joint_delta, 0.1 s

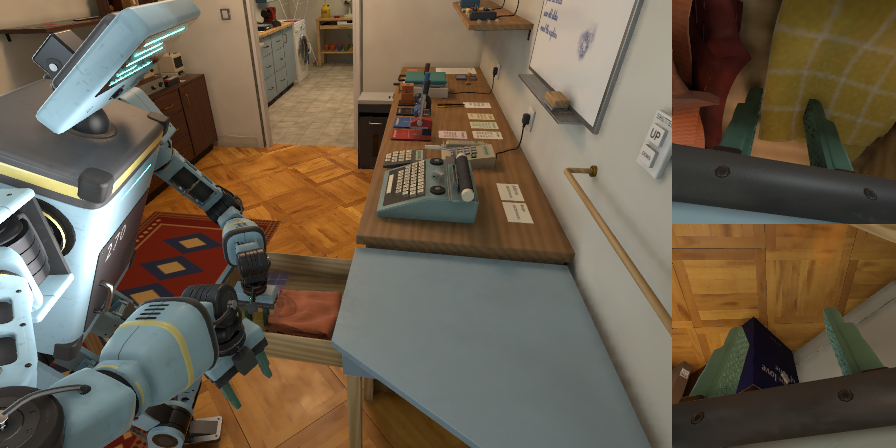R joints 115 63 -111 134 62 -74 -59, 386 -269 810, 17 -4 -98, 69 72 9, 66. L joints 56 21 -69 104 38 -96 -30, 335 65 635, -8 1 -100, -98 17 8, 36. Torso joints 394. Base. Camera 546 -725 1459, 3 84 -55, 100 -5 -4

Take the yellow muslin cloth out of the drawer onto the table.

L503496504486511501491495 B500500500
